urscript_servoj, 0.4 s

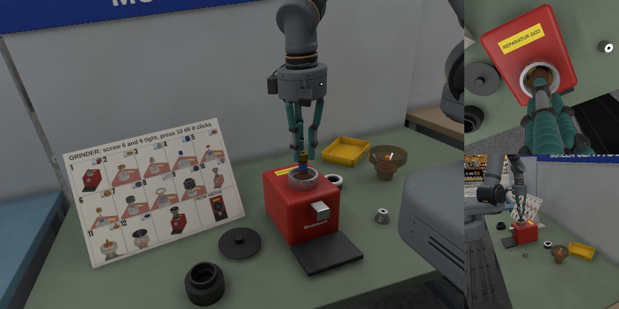R joints 10 -56 17 122 -13 47 14, 422 186 225, 1 0 -100, 34 -94 0, 22. Torso joints 835. Base. Camera -139 465 542, 88 -18 -44, -25 -96 -12
servoj([0.1693, -0.9743, 0.3035, 2.1345, -0.2234, 0.8167, 0.2521])
rq_move(210)
set_torso([0.835])
set_base([0.000, 0.000, 0.0000])

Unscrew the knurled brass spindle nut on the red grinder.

servoj([0.2190, -1.0387, 0.3225, 2.1019, -0.2244, 0.8329, -0.7084])
rq_move(226)
